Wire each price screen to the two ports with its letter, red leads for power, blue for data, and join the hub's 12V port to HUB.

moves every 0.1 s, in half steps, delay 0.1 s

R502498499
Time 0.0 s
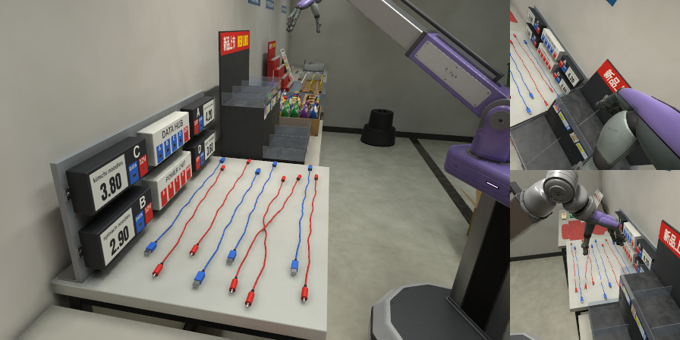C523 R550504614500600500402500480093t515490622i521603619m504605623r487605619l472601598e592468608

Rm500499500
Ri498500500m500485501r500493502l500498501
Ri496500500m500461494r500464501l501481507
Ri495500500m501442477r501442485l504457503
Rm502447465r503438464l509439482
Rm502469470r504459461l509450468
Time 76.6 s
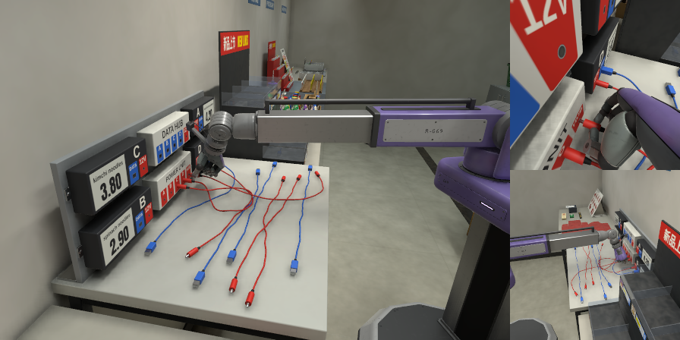C523 R457617503449584483520531593000t518536604i519558604m507533571r492529565l483531558e505567483

R496498501
Rt502508496i502492496r500500498l501500500
Rt502509495i502491495
Rt502511494i502489494
Rt502512493i502488493
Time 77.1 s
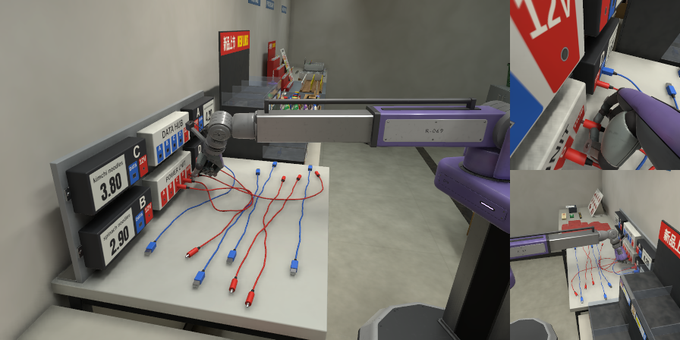C523 R456617503449584483520531593000t518536604i520558604m507533571r492529564l483531557e504567484

Rt502513492i502487492
Rt503514491m500500499
R497498502t503520486i504482487m500499500
R494498502t504526480i505478481
R491500502t504526479i505478480
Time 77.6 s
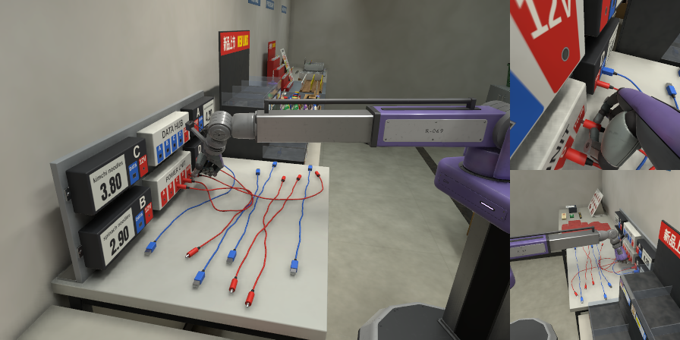C523 R456617503449584483520531593000t517536605i520556603m507532570r492529564l483531557e504567484

R491500502t506528477i506478481
R488500502
R488500502i506478481
R487500503
R485502504
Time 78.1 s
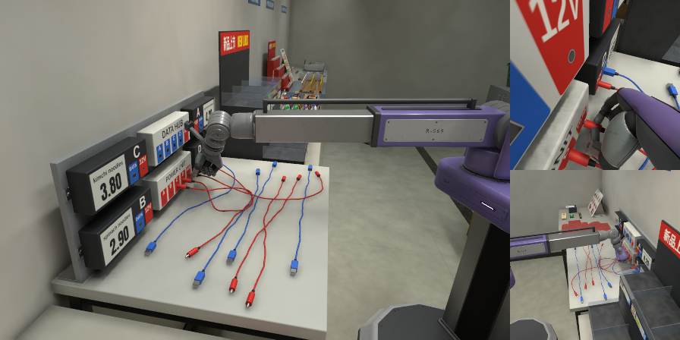C523 R455617504449584483520531593000t516537605i519556603m507532570r492529564l483531557e503567484

R482502504
R480502503t505526477i506477479m500501499
R482502504
R484502502
R482502504
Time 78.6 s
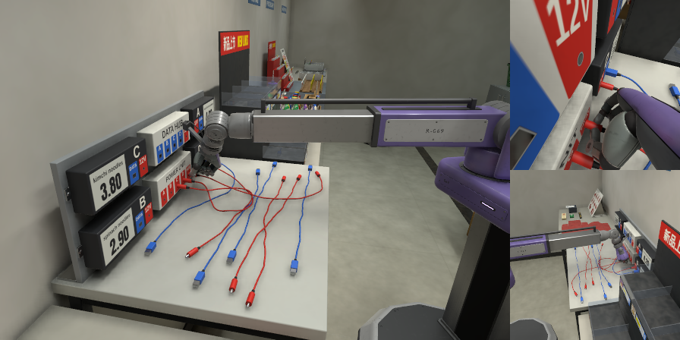C523 R454617504449584483520531593000t515537605i519557603m507533570r492529564l483531557e502567484

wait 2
R482502504
R480504503
hold
R482504504
R494502502
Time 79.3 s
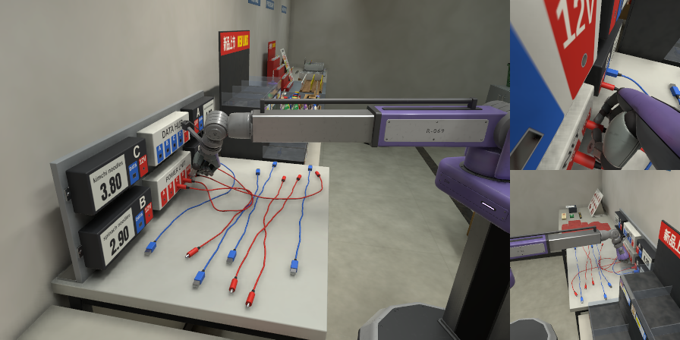C523 R453617504449584484521531593000t513538604i519557603m507533570r492529564l483531557e501567484

R506500501t506520485i504481485
R510498500t502508496i501493496r500500499
R510498500t499500499i500501500r500499500l500500499
Rt499499499r499500500l499500500
R507498499i500501500r500501500l500500501
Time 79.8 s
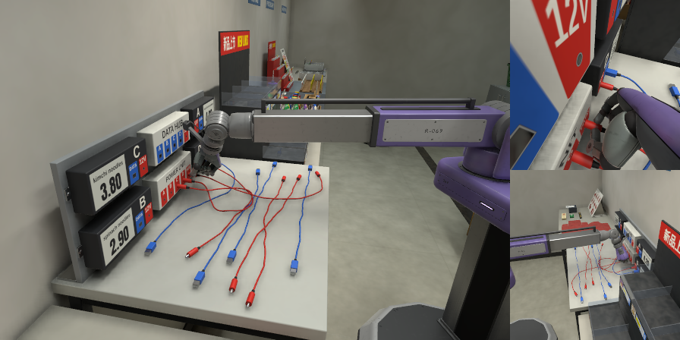C523 R454617504449584483520531593000t515537605i519558603m507533570r493529564l483531557e503567484

Rt499499499i500501500r500501500l500500501
R507492499i499501500l501500500
R516474498500492500500t499495500i499505501m500500502r500500501l501500501
R529454495500482500500t501491499i498509501m500500503r499501504l501500505
R547450488503472500500t502490500i498511501m499502511r499502506l500501509
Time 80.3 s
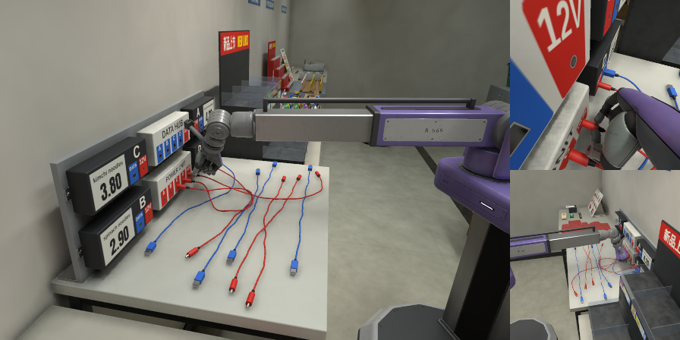C523 R457614503450584481517531594000t514533604i518562604m507533571r492529565l483531557e507563484

R558460482503464500500t502490502i499511501m500501507r499501508l500501506
R554472468504460499500t501490502i498510500m500500508r499501505
R541480455504458499500t500489503i498510503m500501506r500501503l500500505
R528488442504460502500t499488507i498511508m499503507r500501503l500500505
R520492435504460502500t500488512i499511513
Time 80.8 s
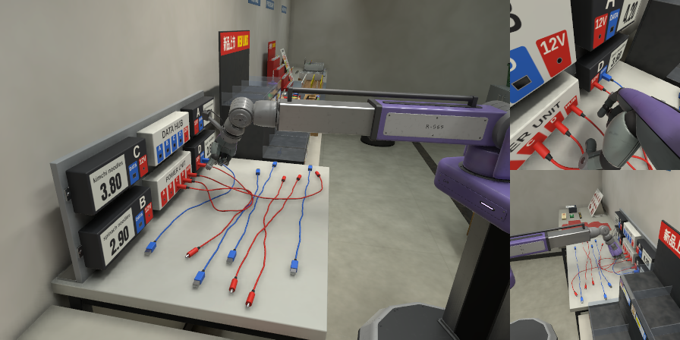C523 R468606495458586469486527595024t516517607i516579607m507534582r491531574l482531566e523558482

R515494432503460500500t500490513i500511514m500502503
R514494430503460500500t499490510r500500501l500501502
R515496432502460503500t500489505i500507503
R514494430502458503500t500488502i500510498r500499501
R515494432502460503500t501488500i500511497l500501501
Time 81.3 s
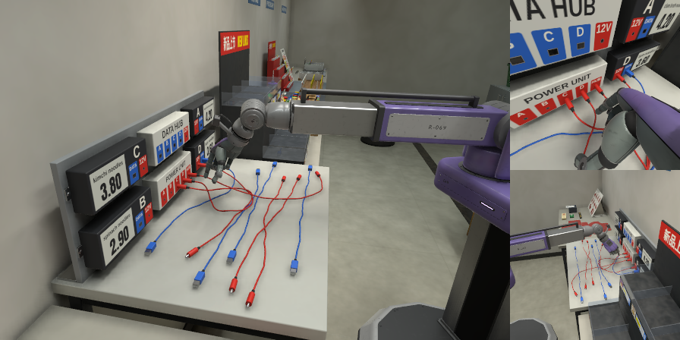C523 R472605477470586460454524585050t515500622i515593621m506536586r492532577l482532570e529558474

R515494432502460503500
R517496431501460502500t500496500
R514496430501460502500
R513494433502460503500
R513496433502460503500
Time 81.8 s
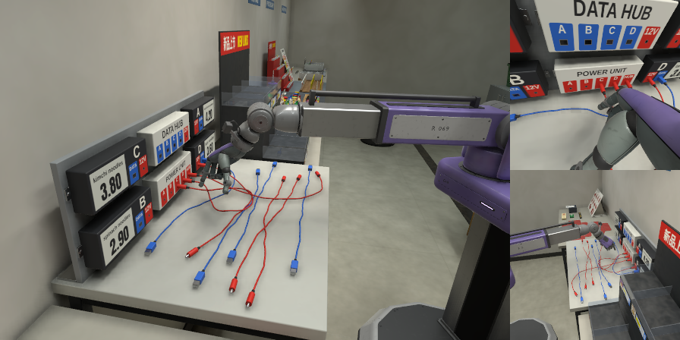C523 R476605459484587454426520565065t515490622i515603619m507536586r492531578l481532570e533558467

R513504433502460503500
R513516436501460504500
R513528439501458504500
R511536443500460503500
R510540454500466503500
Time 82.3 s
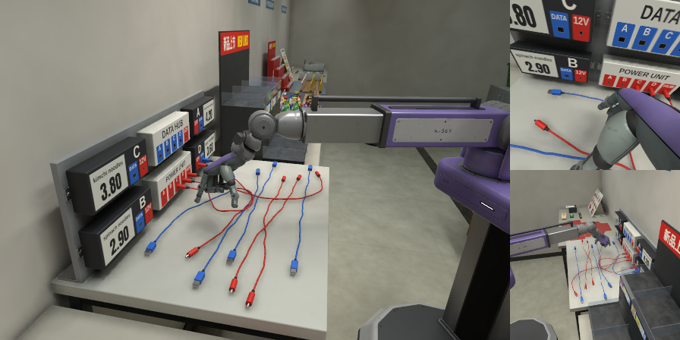C523 R480609442498588453408516535065t515490622i515603619m507536586r492531578l481532570e532562461

R508536465500474503500
R506522482500484503500
hold
hold
R501496502
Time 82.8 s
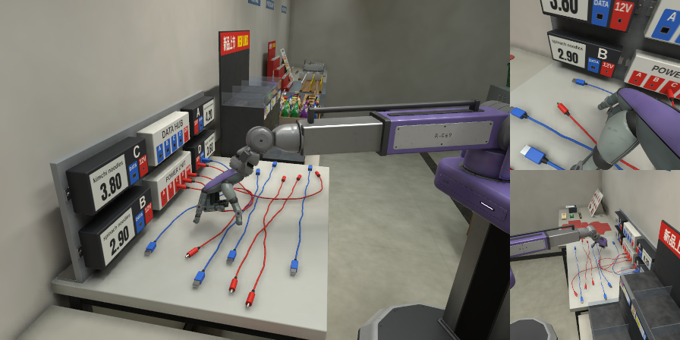C523 R481615436504588453403515519065t515490622i515603619m507536586r492531578l481532570e532567460

hold
B504501500
B515505500
B529509500
B540512500
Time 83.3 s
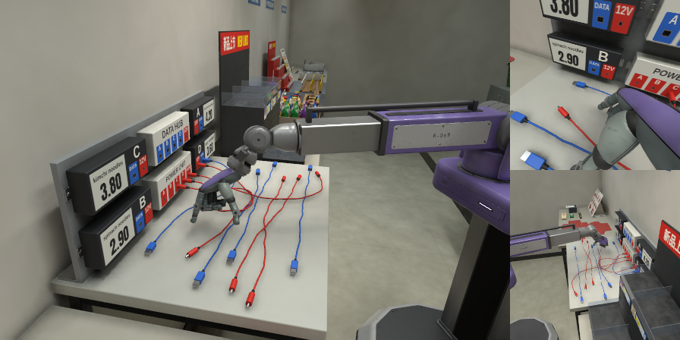C523 R476614433504588453403514520065t515490622i515603619m507536586r492531578l481532570e526567457

R496504498 B545513501
B543513501
B535511500
B521507500
hold
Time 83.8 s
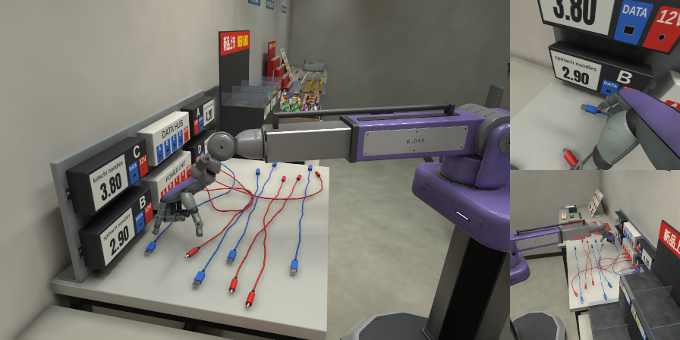C523 R457615422504588453403515519065t515490622i515603619m507536586r492531578l481532570e508567447

hold
hold
hold
hold
hold
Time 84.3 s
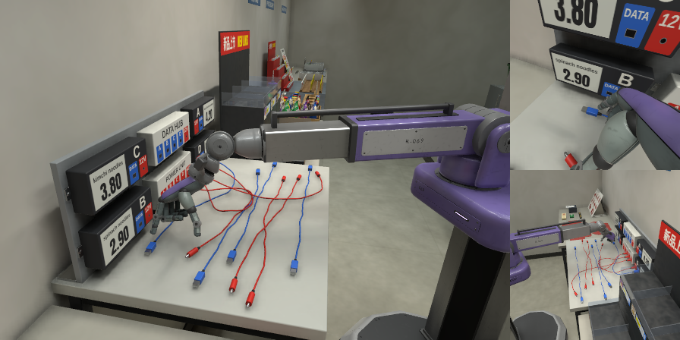C523 R457615422504588453403515519065t515490622i515603619m507536586r492531578l481532570e508567447

hold
R491508505
R481518508
R481524508
R489524506
R497522502
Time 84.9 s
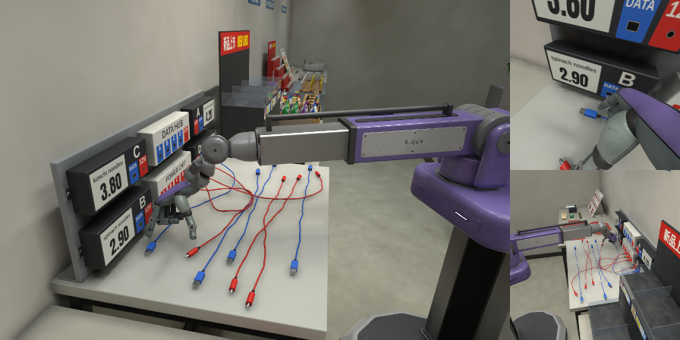C523 R454619423504588453403515519065t515490622i515603619m507536586r492531578l481532570e504571447

R504520502500500500500
R519510498
R535502495
R543498494
R543496494t500502500i500499501
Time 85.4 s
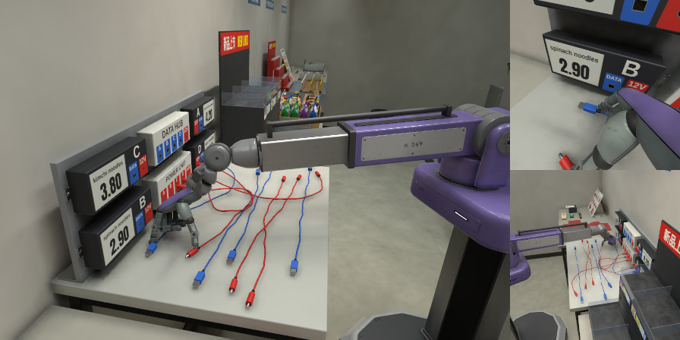C523 R458622422504588453403515519065t515490622i515603619m507536586r492531578l481532570e509574447

R532486495t500505500i500495502
R516474498t500508499i500492502
R494466502500492500500t500510500i500490503
R476470509501484504500t500510499i500491501
R463488514502476509500t500510494i500491496
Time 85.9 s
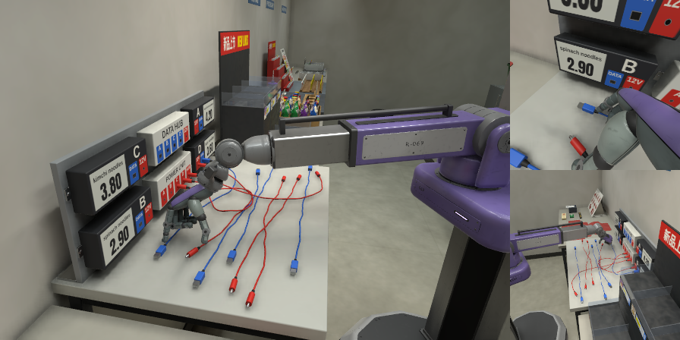C523 R461618422505588453402514516051t515499622i515594621m507536586r492531578l481532570e511569447

R460508517500470510500t500511488i500491490
R461514515499472508500t500509487i500490486
R472512512499478508500t501509489i501490487
R485506507499486506500t501509493i502490492
Rt501510495i502490497
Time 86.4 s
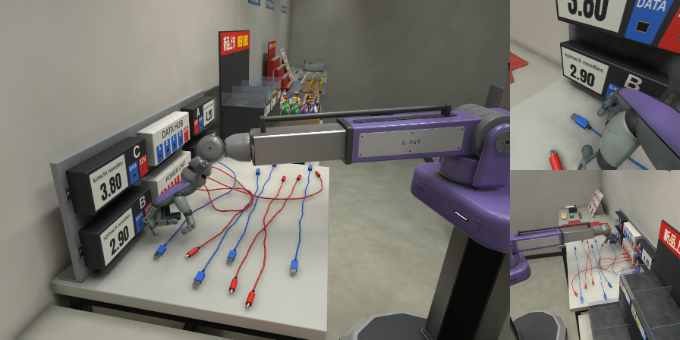C523 R453620425509589455400507495027t516515608i516578607m507536586r492531578l481532570e501573454

R501498502t501511497
Rt500504499i500495500
Rt500504500i500496500
Rt500502500
hold
